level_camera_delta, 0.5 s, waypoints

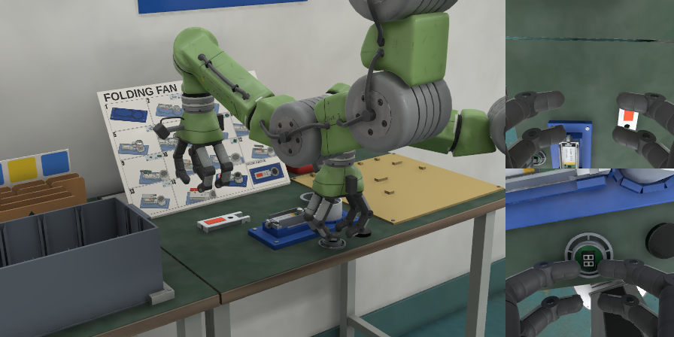R 149 523 1171, -1 100 -1, 90 1 43, 14, tips 18 -15 131, 18 15 131, -18 15 131, -18 -15 130. L -107 417 1182, 0 100 0, -54 0 84, 45, tips 19 31 131, 18 -30 131, -18 -30 130, -18 30 131. Base. Camera 1327, -1 31 95, 100 3 0

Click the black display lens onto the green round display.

R549489533501489499519t500491500i500510500m500510500r500490500 L500500500500500500501t500500500i500500499m500499501r500500499 B500501500
